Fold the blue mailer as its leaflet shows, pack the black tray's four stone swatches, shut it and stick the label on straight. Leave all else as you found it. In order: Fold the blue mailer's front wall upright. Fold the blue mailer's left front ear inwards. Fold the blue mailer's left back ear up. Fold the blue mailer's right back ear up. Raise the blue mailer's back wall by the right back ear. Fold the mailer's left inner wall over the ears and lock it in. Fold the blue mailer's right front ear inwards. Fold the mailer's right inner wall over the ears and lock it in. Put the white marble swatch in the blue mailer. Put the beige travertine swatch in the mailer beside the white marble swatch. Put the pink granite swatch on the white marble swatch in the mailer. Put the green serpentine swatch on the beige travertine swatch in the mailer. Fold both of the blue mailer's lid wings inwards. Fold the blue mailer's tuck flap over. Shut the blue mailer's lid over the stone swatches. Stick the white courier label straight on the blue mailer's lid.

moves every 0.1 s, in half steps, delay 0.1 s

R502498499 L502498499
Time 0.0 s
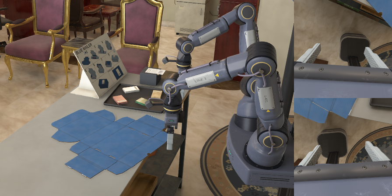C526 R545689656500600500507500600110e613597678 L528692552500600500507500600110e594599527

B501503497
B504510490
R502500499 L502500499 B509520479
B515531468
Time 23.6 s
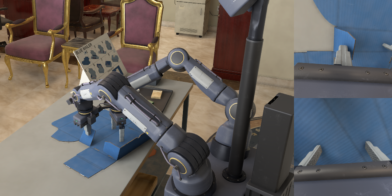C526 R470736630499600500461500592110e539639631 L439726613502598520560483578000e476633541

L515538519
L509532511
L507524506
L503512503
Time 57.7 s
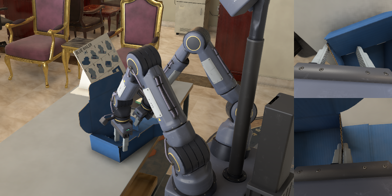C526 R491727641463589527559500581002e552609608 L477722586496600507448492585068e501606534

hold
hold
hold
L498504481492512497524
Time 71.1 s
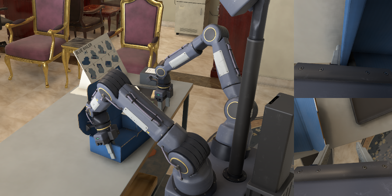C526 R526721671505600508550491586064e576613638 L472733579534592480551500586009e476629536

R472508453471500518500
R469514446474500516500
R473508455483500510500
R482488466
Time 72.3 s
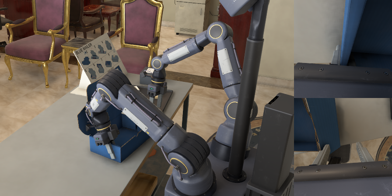C526 R513710650493599488550513585066e580610636 L472733579534592480551500586009e476629536

R467492443
R468502444
R471508445
R473514451
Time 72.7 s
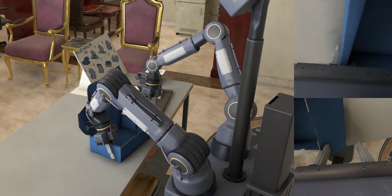C526 R506709638493599488550513585066e576609633 L472733579534592480551500586009e476629536

R480516461
R487512477
hold
R501500497
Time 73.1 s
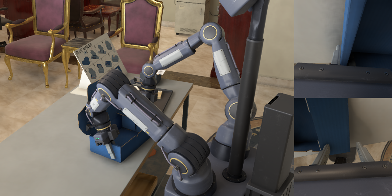C526 R503711632493599488550514585066e571609631 L472733579534592480551500586009e476629536

hold
R501502497502500499500
R496512491510500489500
R491522484519500478496
R489530481512498474500
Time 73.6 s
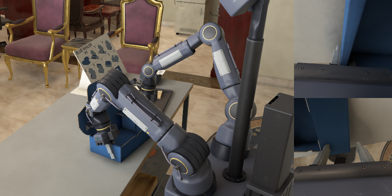C526 R502712632494599489550513585066e569610630 L472733579534592480551500586009e476629536

R492532486500498476492
R497534495490500478500
R498536496488500479488
R501536502489502481500
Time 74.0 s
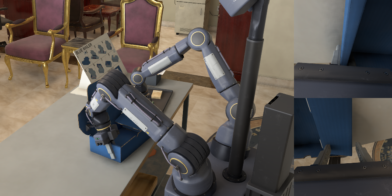C526 R500718628513599493550500586058e557616628 L472733579534592480551500586009e476629536

R502536504490500483494
R505536506492500486500
R505534506492500488490
R506532508494502492500
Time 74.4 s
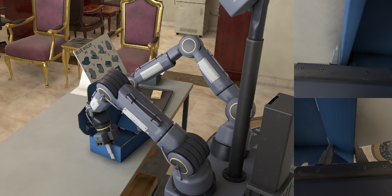C526 R500725629525596486550500586048e550624631 L472733579534592480551500586009e476629536

R505528506497500495490
R507524510498500496500
R508520507499500498490
R510518508500500500485
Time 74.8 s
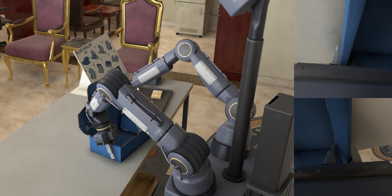C526 R501730630529594483551500586029e546629632 L472733579534592480551500586009e476629536

R511512506501500502490
R510510502500500500492
R509512500499500498493
hold
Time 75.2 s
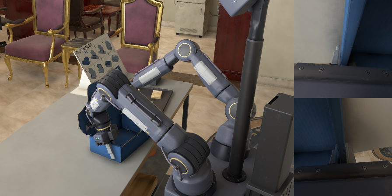C526 R502732632529594483551500586011e547629633 L472733579534592480551500586009e476629536

R505512496498500496500 L504514500499500498517
R505514496497500495500
R505516496495500494497
R505516496495500494504
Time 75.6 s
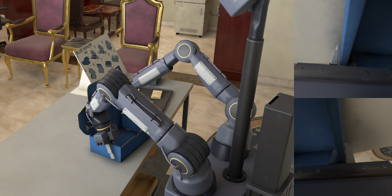C526 R502732632530594482551500586009e546630633 L472733579534592480551500586016e476629536

R505520496 L505510497
R505526496
R505532496496500495509 L506510495496500495500
R505538496 L506510495493500494500
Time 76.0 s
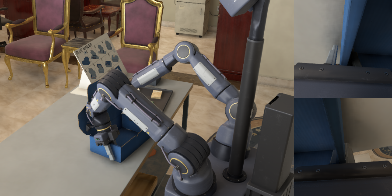C526 R503732632532593481551500586009e545632634 L472733580533592481550499586026e476629536

R506534495 L507512492
R510530493493500490500 L508514490489500494500
R514530492491500484500 L509516487486500493500
R517528490486500480500 L510520484483502492500
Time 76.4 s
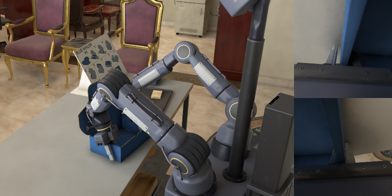C526 R502735633529594483550500586010e546631634 L472733579533592479550502587026e476629537

R519528489485500476510 L512522483483502492500
R522528486484500474503 L512524483485500491500
R522528486483500473500 L513524485488500488500
R524528485482500471500
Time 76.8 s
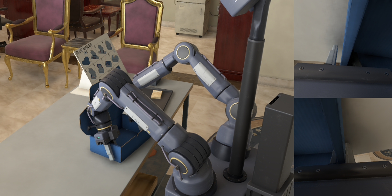C526 R502734632531593482550500586010e545632634 L471733578532591474550507586026e477630539

hold
R523532487
R521534488487500477500
hold
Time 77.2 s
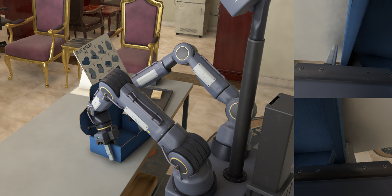C526 R503734632534592480551501586013e544633634 L471733578532591474550508586026e477630539

hold
hold
hold
R513516494494500487517 L510512493495500494504
R505500497499500498500 L505500497499500498500
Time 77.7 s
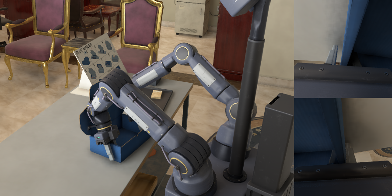C526 R503733632534592479551501586013e544633634 L471733578532591474550508586026e477630539

R505496497499500498500 L505496497499500498500
R506494495
L505496497
R501492497499500498500 L504494498500500500500
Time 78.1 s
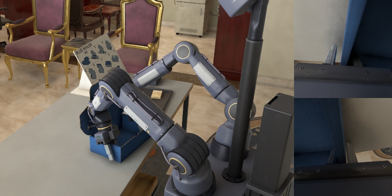C526 R503733632532593480551501586024e546631634 L472733578531592474549508587030e478628538

R500470500507500510500e524472500 L503476501509502509500
R503446501515500524500 L502456504517502518500
R506428504519500533500 L502442504522502525500
R512426508520500535500 L503440501523502527500
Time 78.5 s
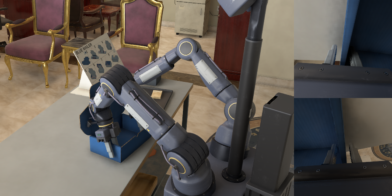C526 R502729632529594483551500586030e551625633 L472730578528593477550506586030e481623535

R527428521519500533500 L501438497523502527500
R547428536519500531500 L502432495523502527500
R566436547515500524500 L502428486521502528500
R569448550511500519500 L502428481519502527500
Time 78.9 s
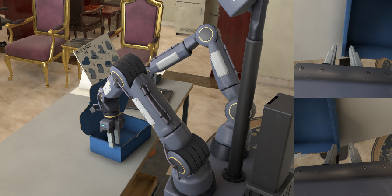C526 R508712636503600498551500586030e570609628 L472715578507600495550501586030e491609523

R546470534 L502454486510500517500
R519488513502500504500 L501482493
hold
hold
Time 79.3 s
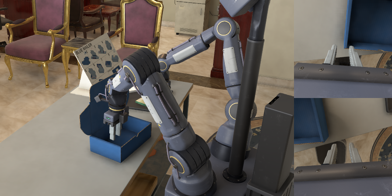C526 R518705643494600503551500586030e584603627 L472705576494600504551500586030e499602514

hold
R503500497
R503500497
hold
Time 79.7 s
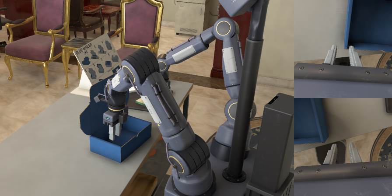C526 R517705643494600503551500586030e584603627 L472705576494600503551500586030e499602514

R501500497
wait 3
B501498501
B503491505
R502500499 B506480511
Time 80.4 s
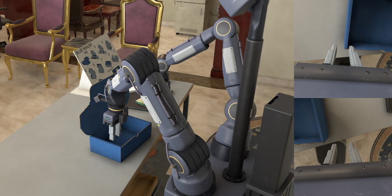C526 R517705643494600503551500586030e584603627 L472705576494600503551500586030e499602514

B509468517
L506498504 B513458521
B515450525
B518443529
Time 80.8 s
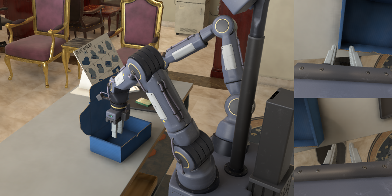C526 R517705651494600503547500588030e585603638 L475705582494600503547500588030e505602522

B519439532
B522434535
B522433535
B521433535
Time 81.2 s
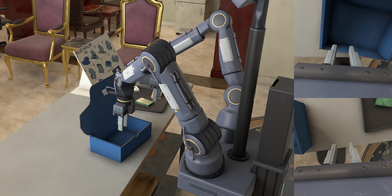C526 R515705670494600502539500592030e583603663 L479705597494600502539500592030e514602539

B520434534
B519440531
B518445529
B515453525
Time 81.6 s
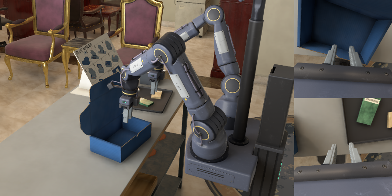C526 R512705689493600502530500595030e580603689 L483705614493600502530500595030e523602559

B512461520
R503498497 B508472514
B505483509
hold
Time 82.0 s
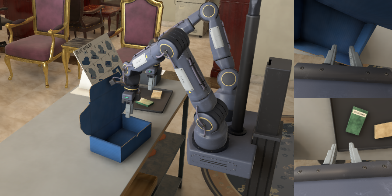C526 R508705701493600501524501597030e577603705 L484705624493600501524501597030e528602572

hold
hold
hold
hold
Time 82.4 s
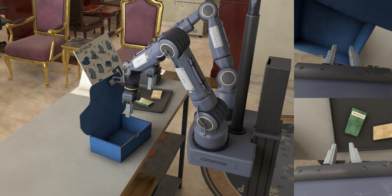C526 R508705702493600501523500597030e576603706 L484705624493600501523500597030e528602573

hold
hold
R484498536501488506540 L491498471
R463498572499476512540 L481498445
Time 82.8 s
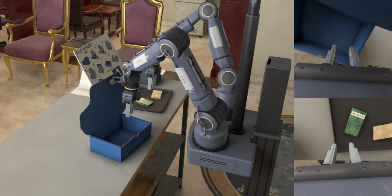C526 R508705702493600501524500597030e576603706 L484705625493600501523500597030e528602573

R452502592500472513540 L476500429
R452506592500472513540 L478500429
R455510593500470515528 L478500429
R456514591500470515500 L477498431
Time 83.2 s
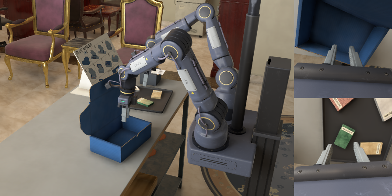C526 R500706716486599499508502600053e574607713 L480705614493600501524500597030e530602567

R456520591500472515500 L476498429
R453522590500472513500 L475498430
R455522589500472513500 L476498429
R456524586500472513500 L477500431
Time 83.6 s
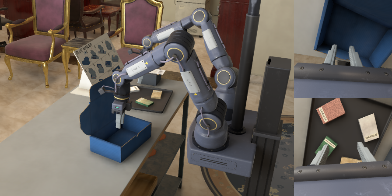C526 R489710737477597494485502599073e570616723 L474705598493600501524500597030e532602562

R456524586500472515500 L476500429
R458524581500474513500 L476498429
R475514551500484509500 L477498431
R491504519 L477498431
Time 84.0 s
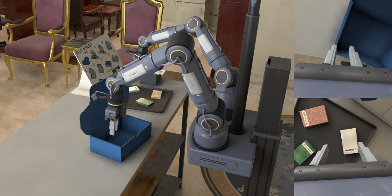C526 R481714753470595489468501595073e566631734 L470705586493600501524500597030e533602558

R500496500 L479500430
L478500429
L476500429
L476500429
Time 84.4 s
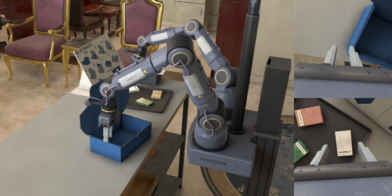C526 R479716757468594487463500593073e565633735 L465705572493600502524500597030e532603555

L476498429
L479498435
L488498459
L496500482
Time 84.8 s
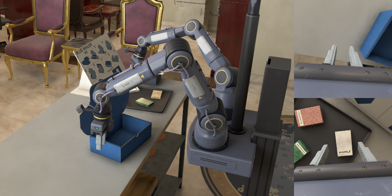C526 R479716757468594487463500593073e565633735 L459705556494600502524500597030e530606552

hold
hold
hold
L500498500
R500496500
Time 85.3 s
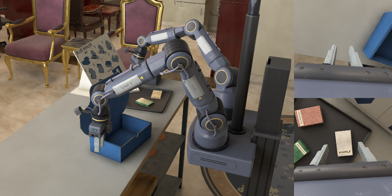C526 R479716757468594487463500593073e565633735 L459705554493600501523500597030e530606551

L501498502
hold
hold
hold
R501532502
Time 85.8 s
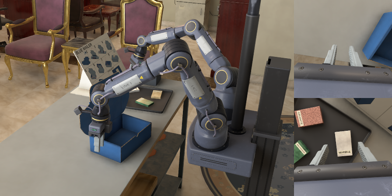C526 R478715757468594487463500593073e565633735 L458705554493600501523500597030e530606551

R501564502
R501578502500498500500
R501566502
R503546501
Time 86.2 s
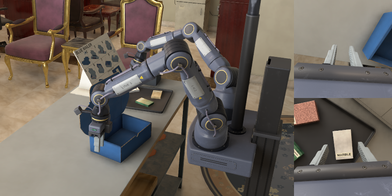C526 R478726758469594487463500593073e563638737 L458705554493600501523500597030e530606551

R502532499
R502518499
R502510499
hold
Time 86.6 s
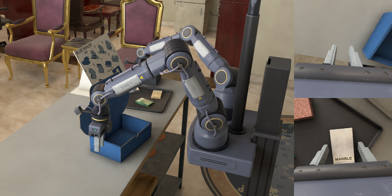C526 R478733758468594487463500593073e561643738 L458705554493600501523500597030e530606551

hold
R502498499500500500460
R502498499500500500460
R502498499501500502460
hold
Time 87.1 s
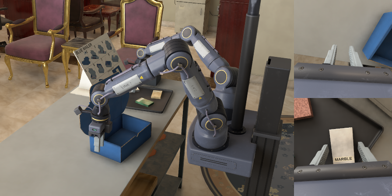C526 R478734758468594487463500593073e561643738 L458705554493600501523500597030e530606551

R502498499500500500460
R500498500500500500460
R500498500500500500490
R502498499500500500490
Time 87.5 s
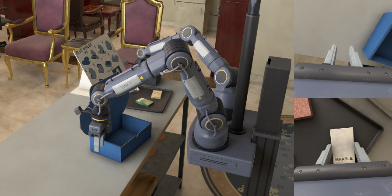C526 R478734758468594487463500593055e561643738 L458705554493600501523500597030e530606551

R502498499500500500490
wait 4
R503484501
R504464498
R505430496
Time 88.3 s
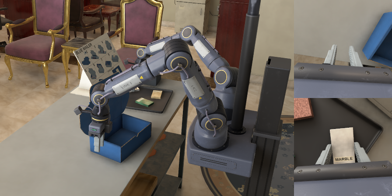C526 R478734758468594487463500593054e561642738 L458705554493600501523500597030e530606551

R509406487500502500500
R523408463500508500500
R540432433500510500500
R551454415500512500500
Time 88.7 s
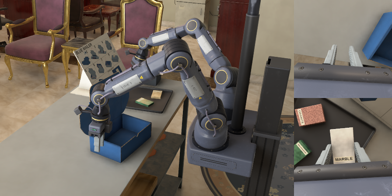C526 R481716753468594489466500594054e566632735 L458705554493600501523500597030e530606551

R556464411500514500500
R554468407500516500500
R553470405499516498500
R549474401497516499500
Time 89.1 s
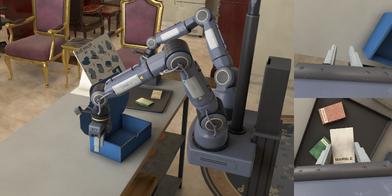C526 R492709735466594493476499597054e576615725 L458705554493600501523500597030e530606551

R544478399498516501500
R534480396500516500500
R526484393500516500500
R519488392499518498500
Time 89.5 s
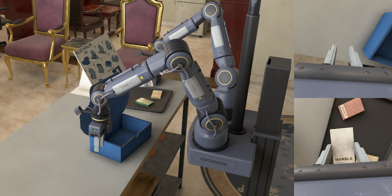C526 R499706716466594496486499599054e583605714 L458705554493600501523500597030e530606551

R514492390499518498500
R505494392500518500500
R502496389498518501500
R501498387498518501500e471492452
